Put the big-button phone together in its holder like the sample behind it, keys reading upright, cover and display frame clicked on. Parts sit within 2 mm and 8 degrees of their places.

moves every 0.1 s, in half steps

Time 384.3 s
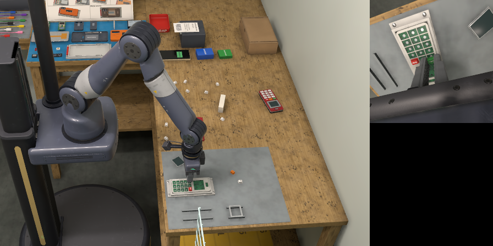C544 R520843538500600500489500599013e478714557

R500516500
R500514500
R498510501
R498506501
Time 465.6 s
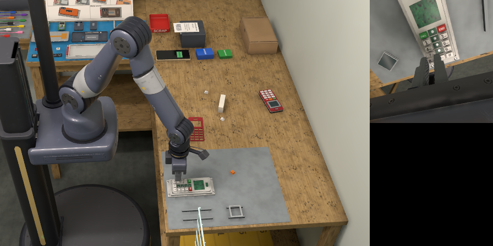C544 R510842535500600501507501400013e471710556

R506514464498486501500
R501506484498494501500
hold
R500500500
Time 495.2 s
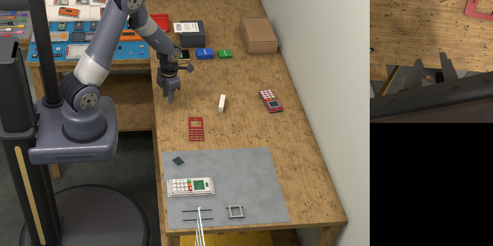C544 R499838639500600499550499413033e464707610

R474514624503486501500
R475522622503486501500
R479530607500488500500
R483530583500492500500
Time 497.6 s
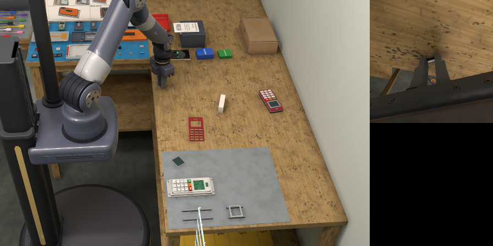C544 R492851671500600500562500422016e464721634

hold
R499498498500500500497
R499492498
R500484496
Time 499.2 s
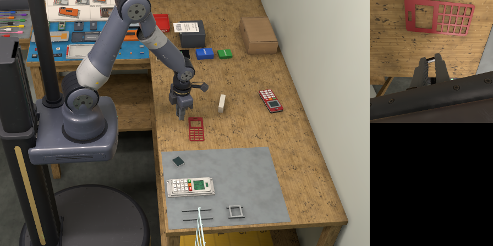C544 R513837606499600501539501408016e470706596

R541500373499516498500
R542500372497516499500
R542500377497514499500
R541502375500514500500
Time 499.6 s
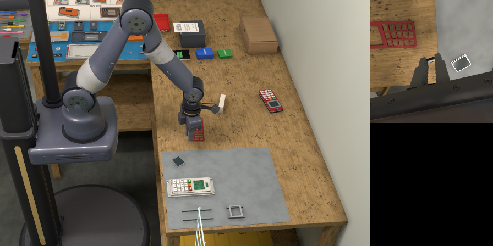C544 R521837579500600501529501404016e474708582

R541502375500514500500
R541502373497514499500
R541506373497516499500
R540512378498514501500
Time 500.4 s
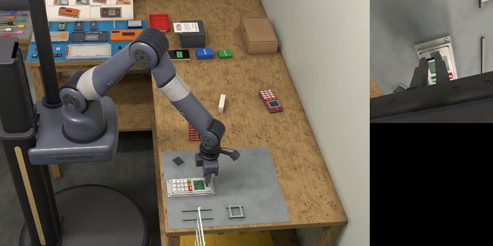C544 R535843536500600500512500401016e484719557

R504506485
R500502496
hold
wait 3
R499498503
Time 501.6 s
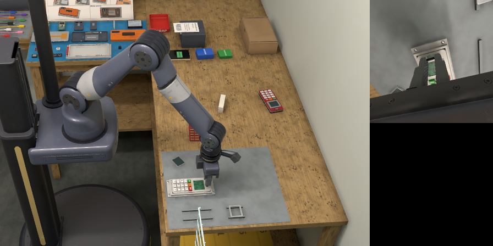C544 R536844535500600500511500401016e485721556

R498514501
R499510498
R499506498
R498504501500500500505
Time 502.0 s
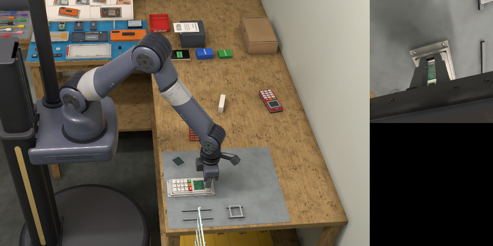C544 R536847535500600500511500401016e486722555

R498500501
hold
hold
hold
R500492500
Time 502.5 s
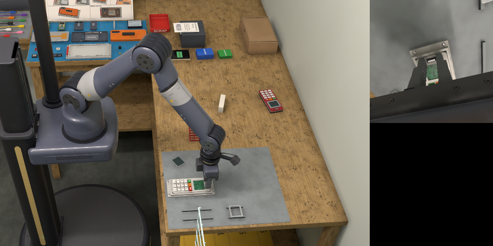C544 R536847535500600500511500401021e487722555

R496482502500500500509
R488468512500494500500
R476462524500488500531
R454468548500476500500
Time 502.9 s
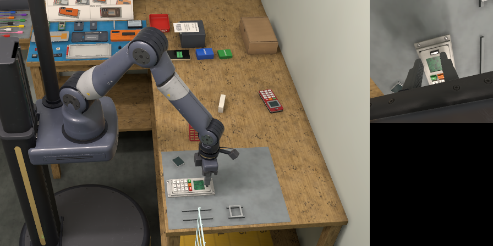C544 R533841538500600500515500401038e483718558

R434484568500466500500
R427504580500460500500
R427518580500460500500
R435526570501464502500
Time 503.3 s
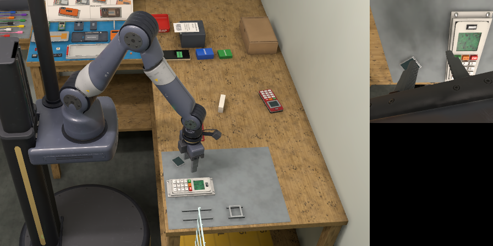C544 R519841554500600499542499409055e476710566

R448526555501472502500
R464522536502482499500
R477512522502488499500
R489504510
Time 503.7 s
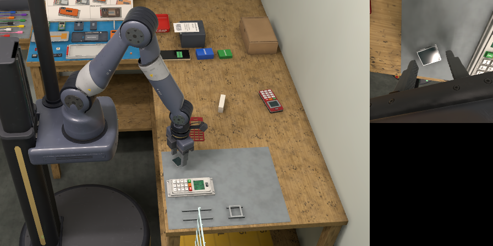C544 R511846563500600500556500417055e476710570

hold
hold
R499500498
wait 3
R499500498
hold
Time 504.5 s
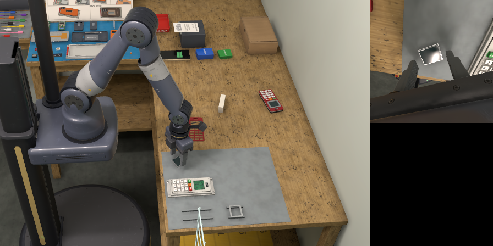C544 R510846563500600500557500418055e477710570

R500500500
R500500500
hold
R500504500500496500492
R501514502500492500500
R502518504500492500500
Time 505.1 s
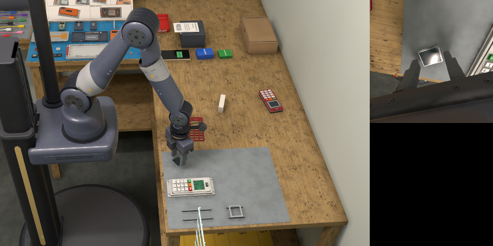C544 R511848563500600500559500419047e478711570

R499516503
R498510501
R499506498
R500502500500500500489
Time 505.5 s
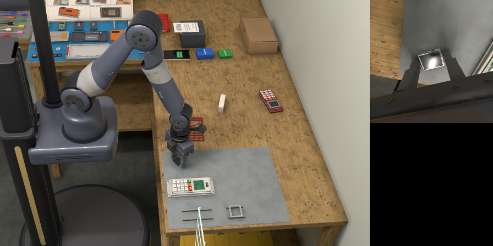C544 R511850563500600500561500420047e480713570

hold
hold
hold
R499496498
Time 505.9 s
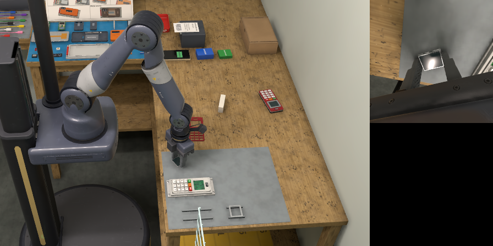C544 R511850563500600500561500420040e481713570

R499490498
R501478493500504500500
R508464483500510500500
R523456463500520500500
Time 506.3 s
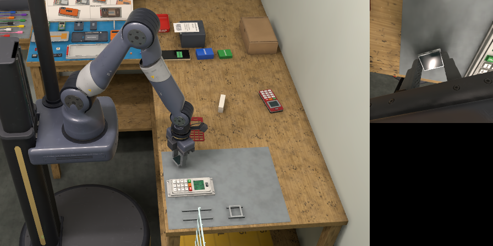C544 R512846562500600500558500418040e477710569

R539454438500532500500
R549468420500540500500
R553490414500544500500
R547508421500542500500
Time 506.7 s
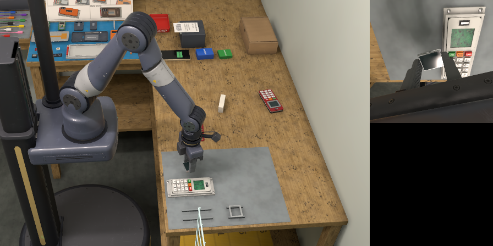C544 R521839546500600501533501406040e476711562

R540518433497536499500
R529520453497526499500
R519514469500516500500
R510508484500508500500
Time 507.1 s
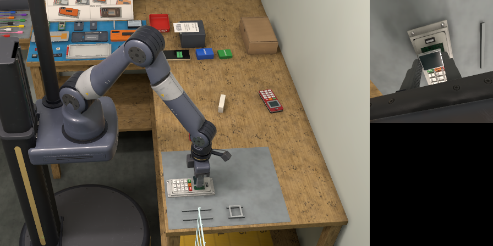C544 R528843535500600500513500401040e481717556

hold
R500500500
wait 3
R498498501
hold
R498498501
R498498501
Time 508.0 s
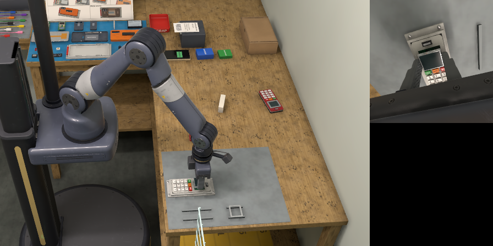C544 R529844534500600500512500401040e482718555

hold
hold
R500506500
R500514500
R500516500
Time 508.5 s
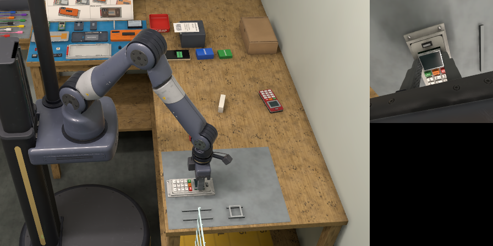C544 R529846534499600500512500401040e483719555

R500510500
R498506501
R498502501500500500510
R498500501500500500505
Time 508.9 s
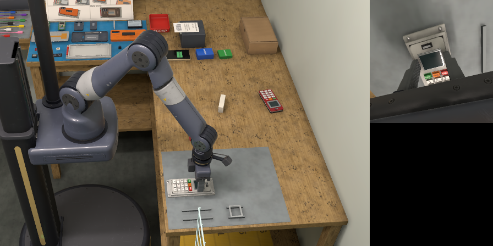C544 R529847534500600500512500401049e484720555

hold
R498492501
R499482503500498500505
R499468516500490500500
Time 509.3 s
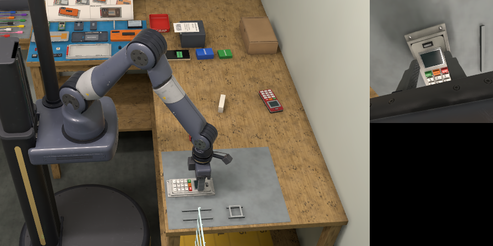C544 R529844535499600500513500401050e483719555

R498458538499478498514
R498464576499458498500
R496478610500438500515
R496490630501428502500
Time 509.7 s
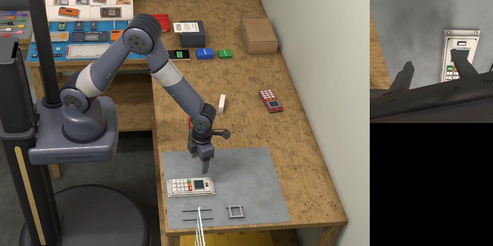C544 R529838553500600499547500412073e479713565

R497498631503424501500
R498502633502424499500
R497506631502424499500
R496516634500424500500
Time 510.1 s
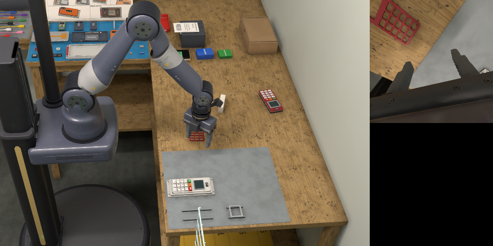C544 R528839582500600500588500452073e479711580

R497526627502426499500
R497532614502434499500
R497532589502448499500
R499524560503466501500
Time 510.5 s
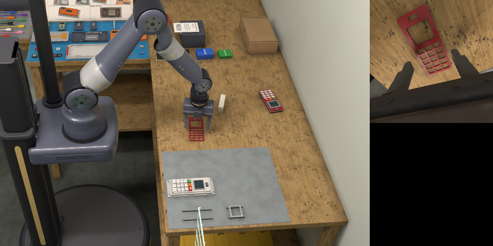C544 R528846605500600499600500495073e483715594

R500514533503480501500
R498506514
R499502503500498500500
hold
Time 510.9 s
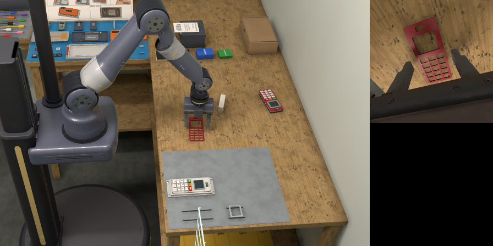C544 R528847608499600500600501501073e484717597

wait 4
R498498496
hold
hold
hold
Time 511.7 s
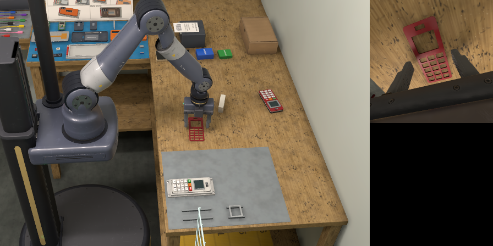C544 R528847608499600500600501501073e484717597

R497508499500496500492
R497516499500494500500
R497518499500494500500
R499512498
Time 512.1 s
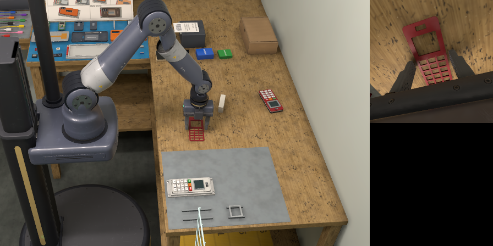C544 R528850608499600500600501505065e486719597

R499508498
R499504498500502500487
hold
hold
hold
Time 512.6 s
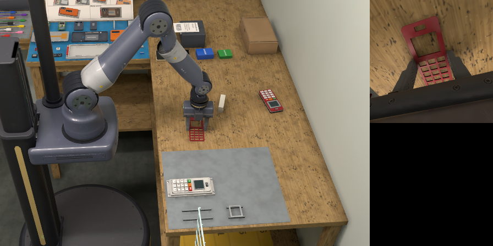C544 R528851608499600500600501504058e487720597

R497498499501500497494
R497492499
R498484496500500500500
R498470486500510500500
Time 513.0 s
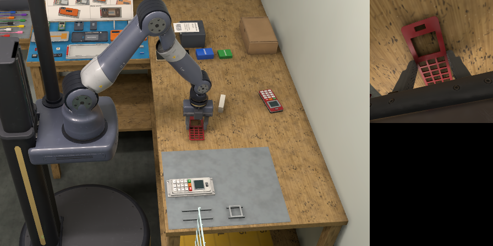C544 R528849607500600500600500503058e486718597

R496456467500522500500
R490450436500544500500
R487452409500564500500
R485466392500574500500
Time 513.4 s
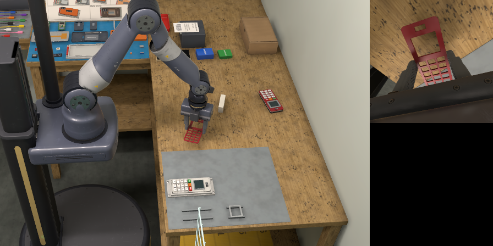C544 R526839592501600500594500466058e479711588

R486484388499576503500
R485496386499578503500
R484500389498578501500
R485504390497578499500
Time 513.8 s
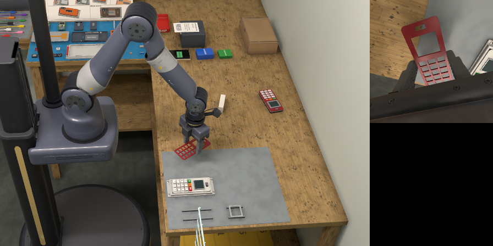C544 R523838567500600500559501419058e476709575

R485508392498576501500
R488514407500564500500
R492518426500550500500
R494516450498536501500
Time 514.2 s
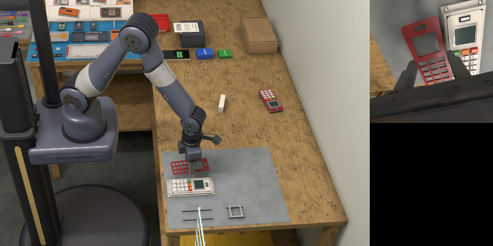C544 R520841549500600501518501402058e477711564

R496512469498522501500
R496506486
R498500496499502498500
hold
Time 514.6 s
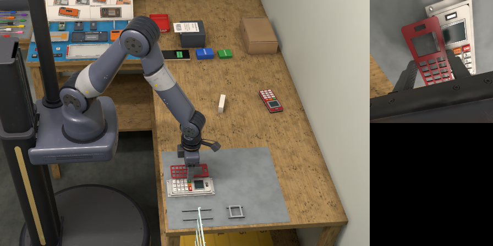C544 R520843546500600500511500401058e477712562

R498498501500500500500
R500500500
R501500493
R501500484
R503498468
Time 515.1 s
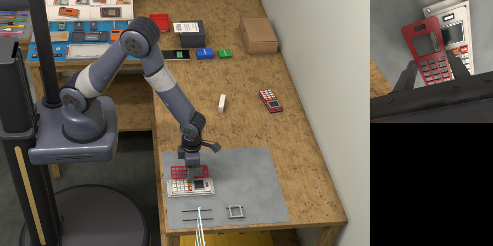C544 R520843544500600500511500401058e478713561

R504500456
R503504454
R503508463
R502506475
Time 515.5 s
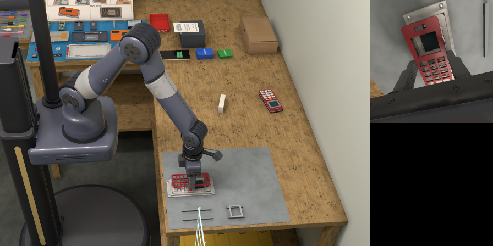C544 R521844535500600500511500401058e478715556

R500506485500500500490
R499506494
R499506498
R500504500
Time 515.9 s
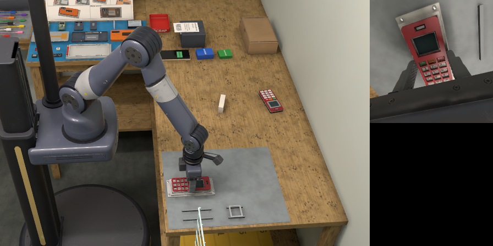C544 R521845533500600500511500401058e479716554

R500504500
R500506500
hold
R498506501
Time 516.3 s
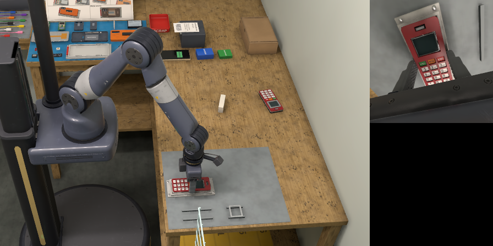C544 R521846533500600500511501401058e480717554

R498508501
hold
hold
hold
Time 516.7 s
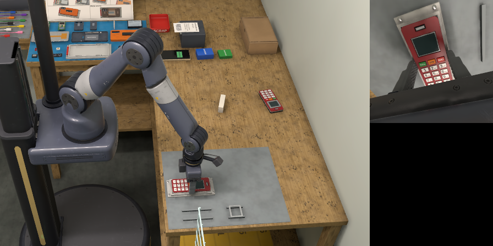C544 R521847533500600500511500401058e480717554

R500506500
R500510500
R500512500
R500516500
hold
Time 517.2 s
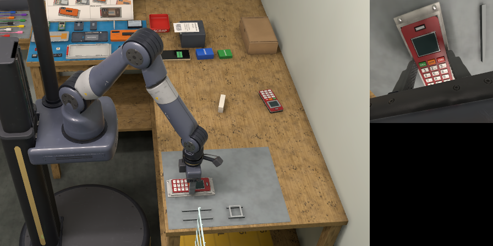C544 R521847533500600501511501401058e480717553

R500516500
hold
R500514500
R500510500
R500504500
R500498500
R500492500
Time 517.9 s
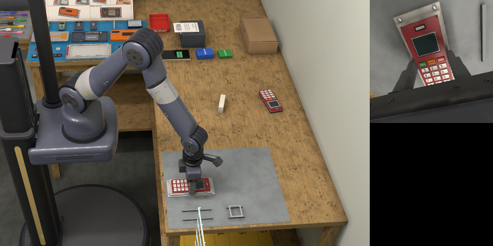C544 R521847533500600501511501401058e480717554

hold
R500494500
hold
hold
R500502500
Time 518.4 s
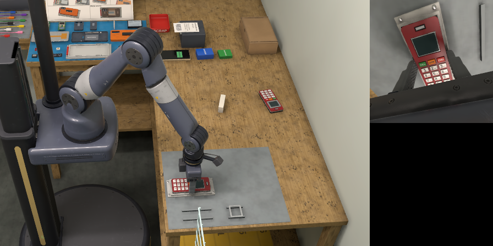C544 R521846533500600500511501401058e480717554

R500504500499500498510
R500504500499500498507
R498502501500500500500
hold
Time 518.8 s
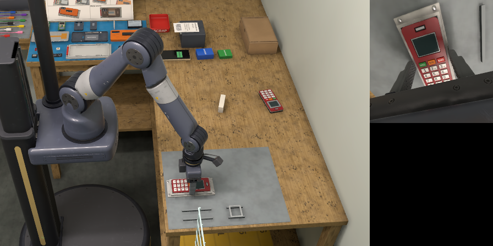C544 R521847533500600500511500401065e480717554

hold
R500492500
R502482499
R514468491
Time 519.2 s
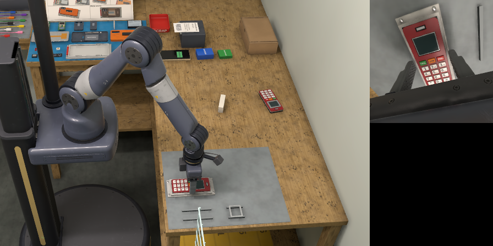C544 R522844533500600500511500401065e479716554

R532460479
R564468457
R590482438
R606500429
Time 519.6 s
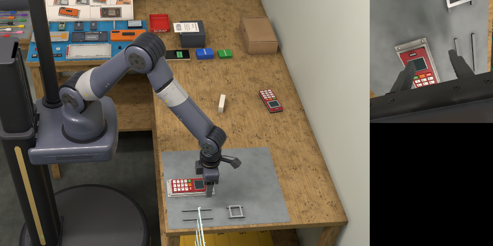C544 R538838523500600500511500401065e482720552

R608512428
R595524438
R576528450
R551524468
